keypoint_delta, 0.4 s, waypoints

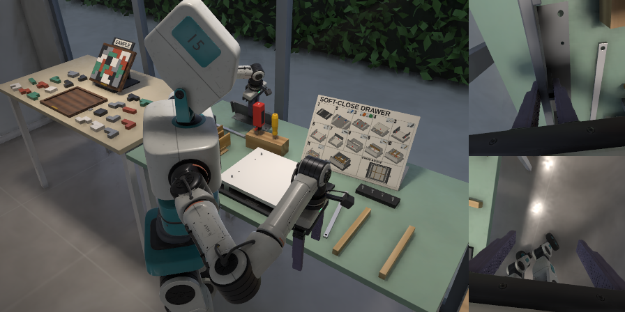R 162 813 756, 0 100 0, -53 0 -85, 110. L 56 950 1806, -7 94 32, -64 21 -74, 22. Base. Camera 1027, -2 56 83, 100 4 0

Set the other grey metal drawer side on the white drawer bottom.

R500500500 L513343487526497520503506484 B500500500
